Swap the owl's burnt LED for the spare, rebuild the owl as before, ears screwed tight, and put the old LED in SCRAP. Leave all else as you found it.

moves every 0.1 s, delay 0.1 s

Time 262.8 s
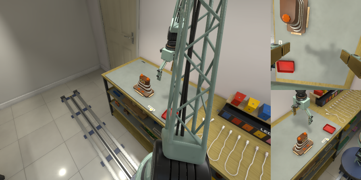C544 R562649456500600500572500569176e548477378

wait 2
R500499500e499502497
Re499504494
Re499507492
Re498508491
Re498510490
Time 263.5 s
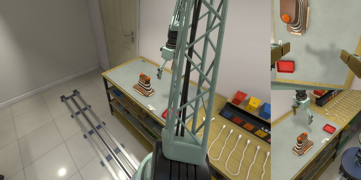C544 R562645456500600500572500569176e548475375

Re498511490
Re498511490
Re498510491
Re499510493
R500501500e499508495
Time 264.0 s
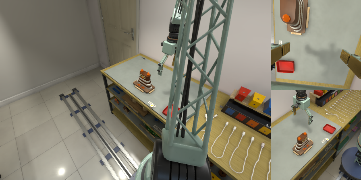C544 R562635456500600500572500569176e547471370

R500501500e499506497
Re500503498
hold
hold
hold
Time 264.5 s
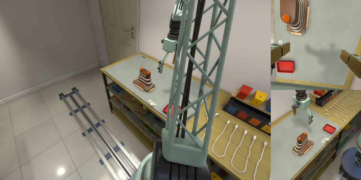C544 R562632456500600500572500569176e547469368

R500500500500501500500
R499498500500506500500
R499497500500512500500
R496495500500522500500
R493494500500530500500
R491494499500534500500
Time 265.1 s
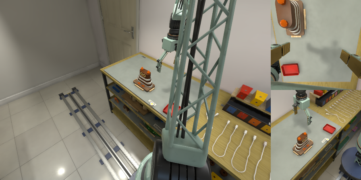C544 R561630456500600500585500553176e546469368

R490496499500536500500
R488497499500537500500
R487497499500536500460
R487497499500536501460
R487498499500536501460
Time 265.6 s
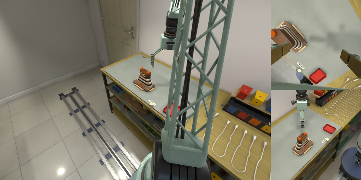C544 R555628455501600500598499480172e542467366

R487498499500536501460
R486498499500535500460
R486498499500535500460
R486500499500536501460
R486500499500536501460
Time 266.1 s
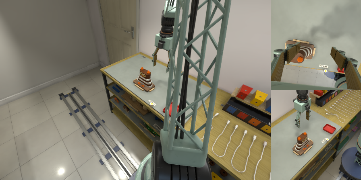C544 R547627454501600500562500421101e538466364

R485500499500536501460
R484500499500536500460
R485500498500536500472
R485499498500536501500
R485499499500536501500
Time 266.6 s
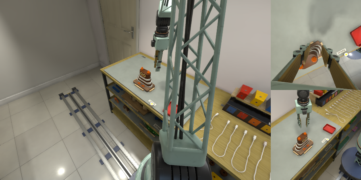C544 R540627454501600500503500400037e535465364

R485500499500536501500
R485501499500537501500
R485500498500537501500
R485500499500536500500
R485499499500535500500
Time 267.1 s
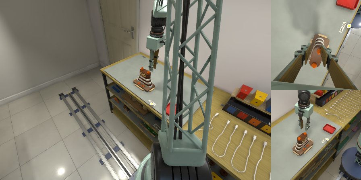C544 R531627453500600500437500422037e531465363

R486500499500532501500
R490500499500524501500
R494500500500515501500
R497500500500507501500
R499500500500502500500
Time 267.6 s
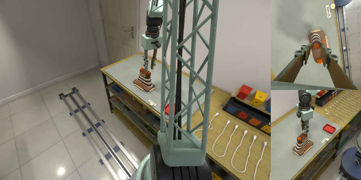C544 R525626452500600500406500465037e527464363

hold
hold
R500504500
R500508500
R500515500
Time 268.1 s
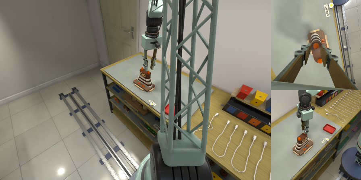C544 R525628452500600500406500465037e527465364

R500519499
R499517500500501501500
R500510499
R500505499500500500500
R500502500
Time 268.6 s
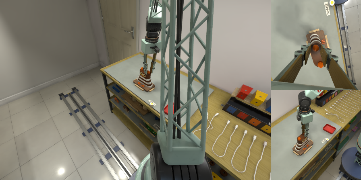C544 R525635452499600500406499466037e527468368

hold
R500499500500500500475
R500500500
hold
hold
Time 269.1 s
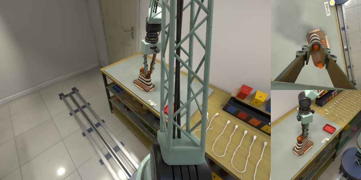C544 R525635452500600500406500466024e527468368

hold
hold
hold
hold
R500500500500483500500
R500500500500466500500
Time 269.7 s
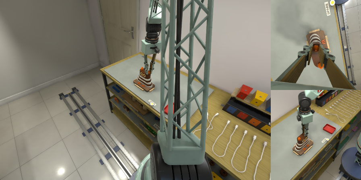C544 R525635452500600500410500456022e527468368

R500500500500461500500
R500500500500461500500
R500500500500461500500
R500500500500461500500
R500500500500461500500
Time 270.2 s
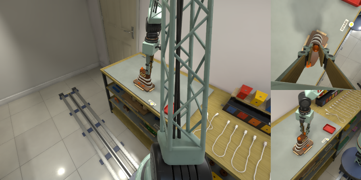C544 R525635452500600500465500406022e527468368

R500500500500460500500
R500500500500460500500
R500500500500461500500
R500500500500461500500
R500500500500461500500
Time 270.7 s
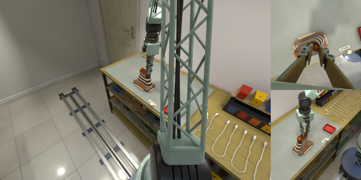C544 R525635452500600500533500405022e527468368

R500500500500461500500
R500500500500461500500
R500500500500461500500
R500500500500461500500
R500500500500461500500
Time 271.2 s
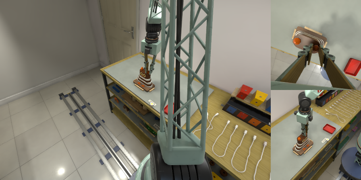C544 R525635452500600500589500454022e527468368

R500500500500461500500
R500500500500461500500
R500500500500461500500
R500500500500461500500
R500500500500460500500
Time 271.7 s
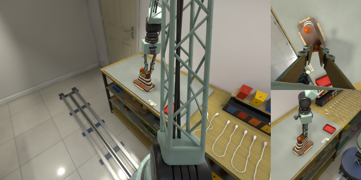C544 R525635452500600500594500535022e527468368

R500500500500461500500
R500500500500461500500
R500500500500461500500
R500500500500461500500
R500500500500460500500
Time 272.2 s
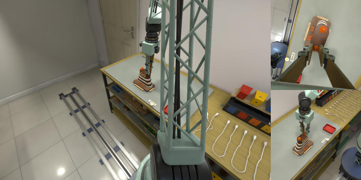C544 R525635452500600500550500586022e527468368

R500500500500461500500
R500500500500461500500
R500500500500461500500
R500500500500461500500
R500500500500461500500
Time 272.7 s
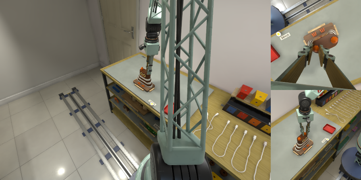C544 R525635452500600500477500597022e527468368

R500500500500461500500
R500500500500461500500
R500500500500461500500
R500500500500460500500
R500500500500460500500
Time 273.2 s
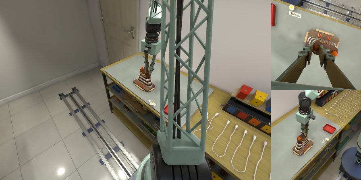C544 R525635452500600500412500547022e527468368

R500500500500466500510
R500500500500482500508
R500500500500495500500
hold
R500500500500505500500
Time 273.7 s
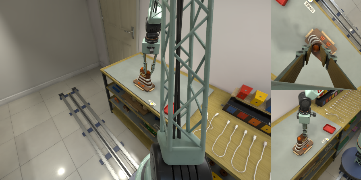C544 R525635452500600500401500517030e527468368

R500500500500520500500
R500500500500534500500
R500500500500539500500
R500500500500540500500
R500500500500540500500
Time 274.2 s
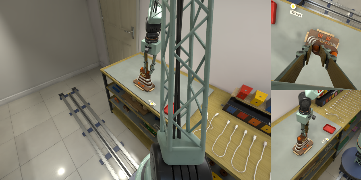C544 R525635452500600500423500563030e527468368

R500500500500539500500
R500500500500539500500
R500500500500539500500
R500500500500539500500
R500500500500539500500
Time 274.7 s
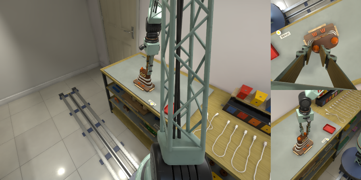C544 R525635452500600500495500600030e527468368

R500500500500540500500
R500500500500540500500
R500500500500539500500
R500500500500539500500
R500500500500539500500
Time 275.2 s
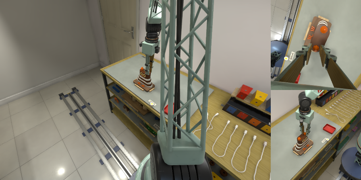C544 R525635452500600500560500580030e527468368

R500500500500539500500
R500500500500539500500
R500500500500539501500
R500500500500539501500
R500500500499539500500
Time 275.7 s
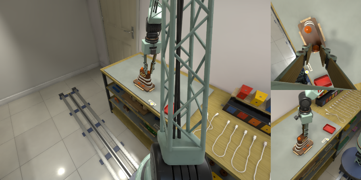C544 R525635452500600500599500516030e527468368

R500500500499539500500
R500500500500539500500
R500500500500539500500
R500500500500539500500
R500501500500539500500
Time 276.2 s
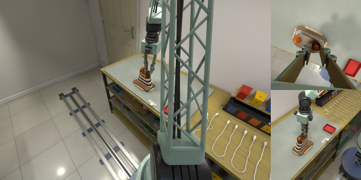C544 R525635452500600500578500438030e527468368

R500500500500539500500
R500500500500539500500
R500500500500539500500
R500500500500539500500
R500500500500539500500
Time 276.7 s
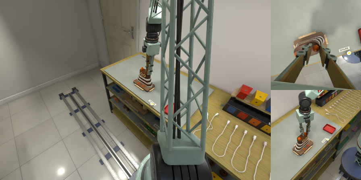C544 R525635452500600500514500401030e527468368

R500500500500539500500
R500500500500539500500
R500500500500539500500
R500500500500539500500
R500500500500539500500
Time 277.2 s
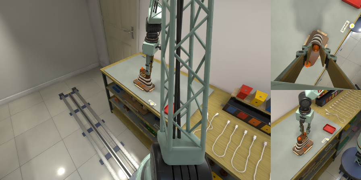C544 R525635452500600500448500414030e527468368

R500500500500538500500
R500500500500526500500
R500500500500510500500
hold
R499500500500499500487
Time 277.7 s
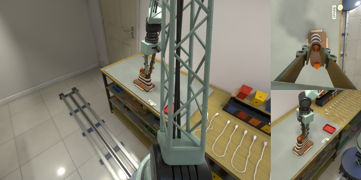C544 R525635452500600500415500447030e527468368

hold
R500500500
hold
hold
R500500500500500500493
R500500500500500500504
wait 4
R500500500500483500500
